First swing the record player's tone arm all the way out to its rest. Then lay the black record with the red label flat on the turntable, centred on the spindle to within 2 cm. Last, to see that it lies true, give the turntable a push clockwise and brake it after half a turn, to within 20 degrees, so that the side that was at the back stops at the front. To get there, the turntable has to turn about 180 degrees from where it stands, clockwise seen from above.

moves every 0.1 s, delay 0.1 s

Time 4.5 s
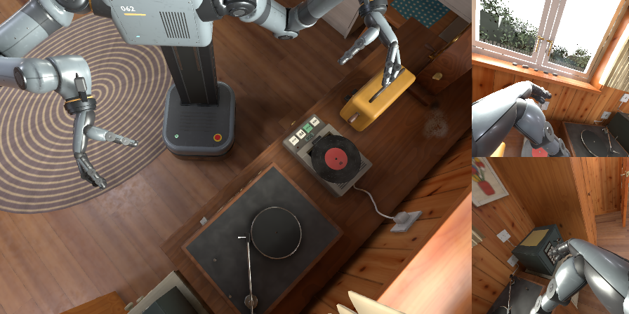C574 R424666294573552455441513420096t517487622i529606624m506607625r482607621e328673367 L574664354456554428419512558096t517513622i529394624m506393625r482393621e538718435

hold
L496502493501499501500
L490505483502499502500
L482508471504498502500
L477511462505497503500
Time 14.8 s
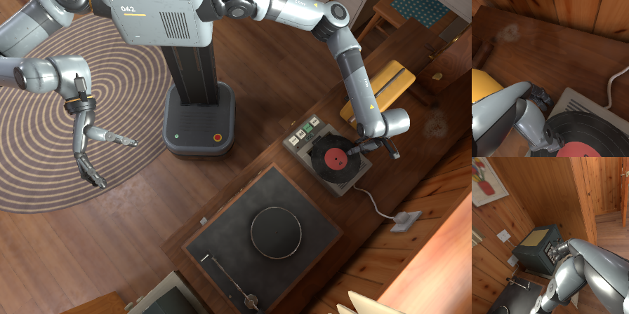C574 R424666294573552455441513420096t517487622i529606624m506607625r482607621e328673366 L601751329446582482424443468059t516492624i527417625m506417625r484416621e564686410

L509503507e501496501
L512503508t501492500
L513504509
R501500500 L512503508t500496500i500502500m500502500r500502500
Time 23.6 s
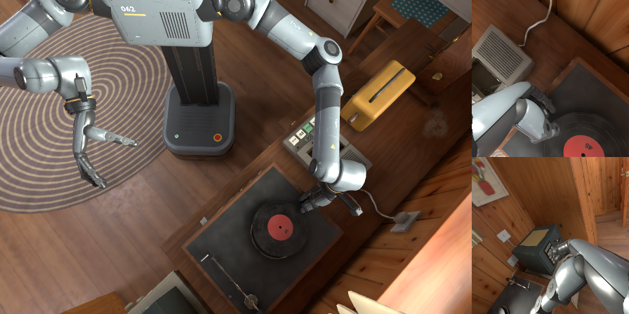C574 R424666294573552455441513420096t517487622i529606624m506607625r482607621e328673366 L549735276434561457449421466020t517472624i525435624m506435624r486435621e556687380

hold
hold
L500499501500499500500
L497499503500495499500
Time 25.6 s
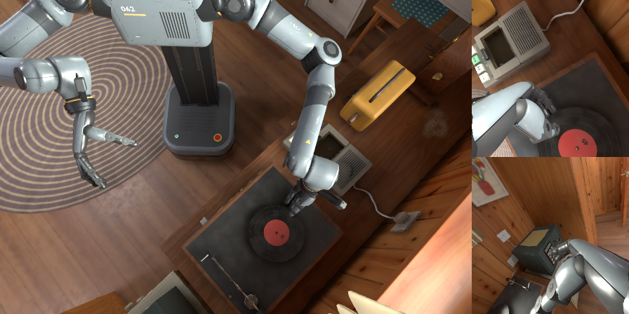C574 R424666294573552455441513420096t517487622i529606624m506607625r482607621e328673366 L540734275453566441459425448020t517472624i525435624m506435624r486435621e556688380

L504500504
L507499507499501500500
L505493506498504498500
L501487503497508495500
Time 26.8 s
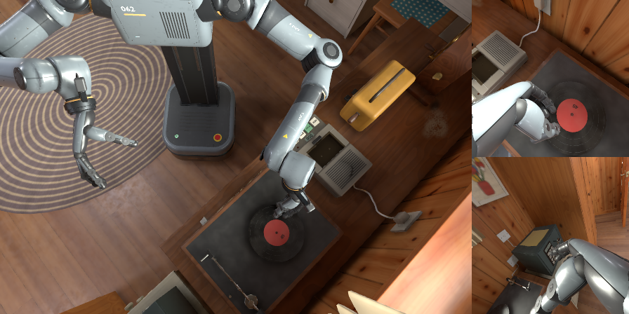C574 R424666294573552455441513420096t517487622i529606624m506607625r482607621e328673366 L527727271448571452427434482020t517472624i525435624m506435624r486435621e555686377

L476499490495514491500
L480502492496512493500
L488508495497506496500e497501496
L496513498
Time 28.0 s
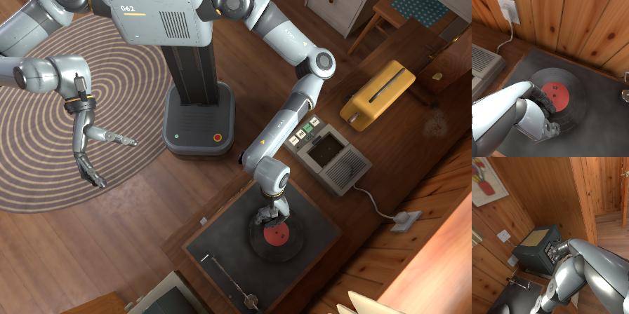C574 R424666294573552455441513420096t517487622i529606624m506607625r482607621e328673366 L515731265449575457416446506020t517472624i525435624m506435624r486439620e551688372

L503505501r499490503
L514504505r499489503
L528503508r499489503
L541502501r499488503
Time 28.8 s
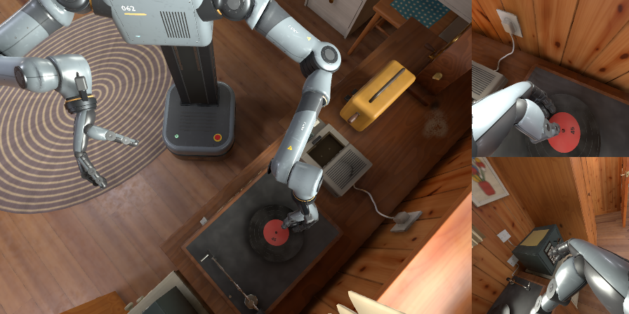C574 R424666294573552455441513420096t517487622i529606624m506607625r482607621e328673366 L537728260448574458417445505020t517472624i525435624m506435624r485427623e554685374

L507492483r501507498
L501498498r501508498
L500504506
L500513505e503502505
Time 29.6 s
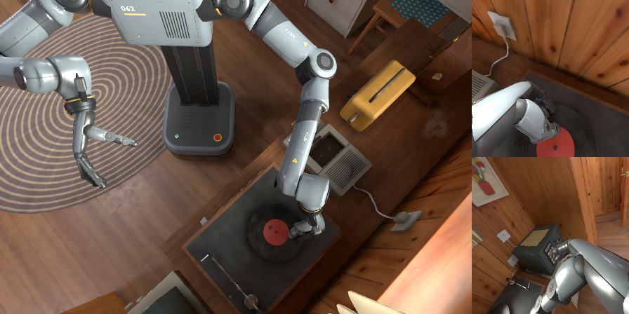C574 R424666294573552455441513420096t517487622i529606624m506607625r482607621e328673366 L540730255449574457416445506020t517472624i525435624m506435624r486438620e551685369

L499485501t500501500i500498500m500498500r500495501
L501474507
L502468515t500502500i500497500m500497500r500497500
L503469524t500508500i501493500m500493500r499493500
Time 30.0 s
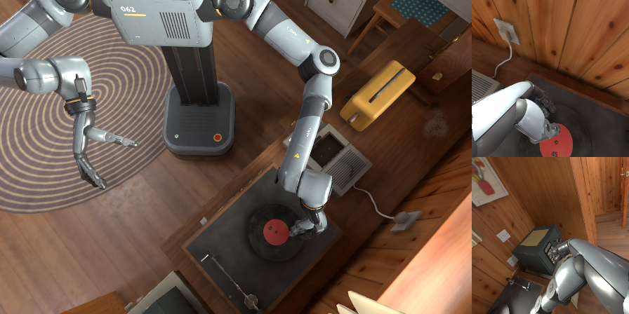C574 R424666294573552455441513420096t517487622i529606624m506607625r482607621e328673367 L540723257449574457417445505022t517473624i525434624m506434624r486433621e552683370

L504472530t500513500i501488500m500488500r499488500e519483526
L505473532t500517500i502484500m500484500r499484500e519480529
L505474532t500518499i502482500m500482500r498483500e517478529
L503478527t500518500i502482500m500482500r498483500
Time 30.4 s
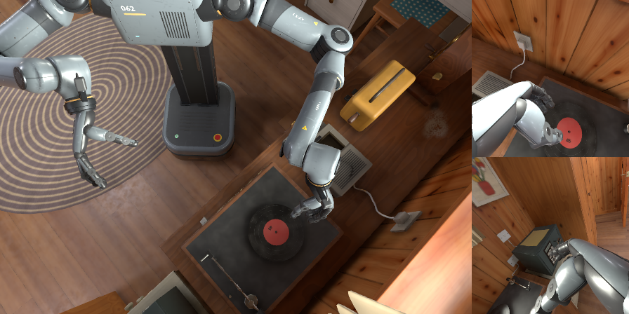C574 R424666294573552455441513420096t517487622i529606624m506607625r482607621e328673367 L542710270449574457416445505050t517487624i527420625m506420624r484419621e560676380

L502483521t500518500i502482500m500482500r498482500
L501490511t500518498i501487500m500482500r498483500
Li501492500
Li501495499r499494499
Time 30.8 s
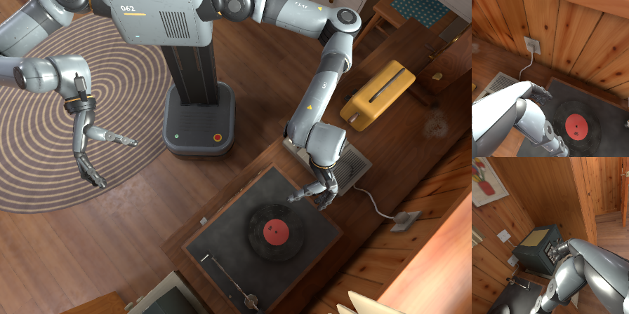C574 R424666294573552455441513420096t517487622i529606624m506607625r482607621e328673367 L543704278449574457417445505095t517509623i529398625m506397625r482397622e564669389

hold
Lr500499500
hold
hold
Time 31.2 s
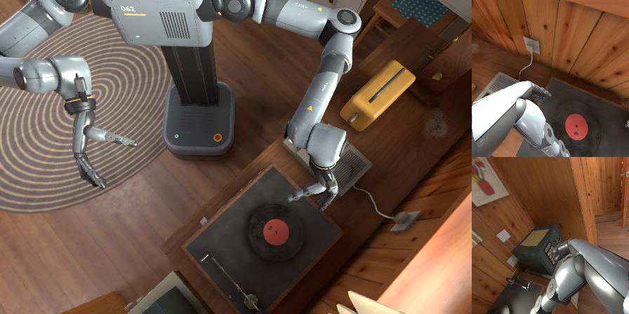C574 R424666294573552455441513420096t517487622i529606624m506607625r482607621e328673367 L543704278448574457417445505096t517513622i529395624m506393625r482393621e564669388

hold
hold
hold
hold
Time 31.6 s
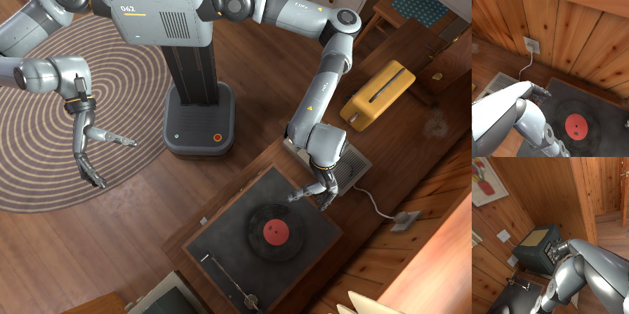C574 R424666294573552455441513420096t517487622i529606624m506607625r482607621e328673367 L543704278448574457417445505096t517513622i529395624m506393625r482393621e564669388

hold
hold
hold
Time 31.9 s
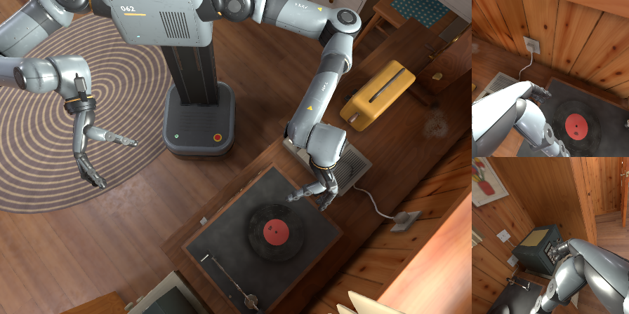C574 R424666294573552455441513420096t517487622i529606624m506607625r482607621e328673367 L543704278448574457417445505096t517513622i529395624m506393625r482393621e564669388

hold
hold
hold
hold
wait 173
done
